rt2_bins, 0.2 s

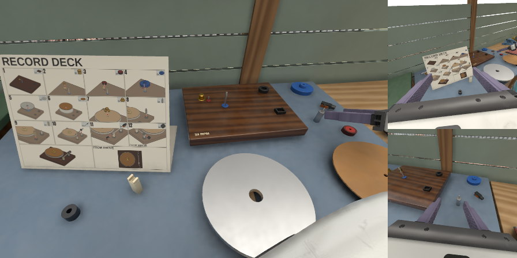R 329 -626 88, 84 -8 -53, -16 -98 -11, 70. L 328 280 348, 65 -67 -35, -71 -70 3, 128. Base. Head -26 44. Camera 144 -37 432, 65 -32 -69, -44 -90 0

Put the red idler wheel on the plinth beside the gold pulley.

0 108 100 116 116 126 105 116 128 128 128 128 128 128 0 128 128 128 128 128
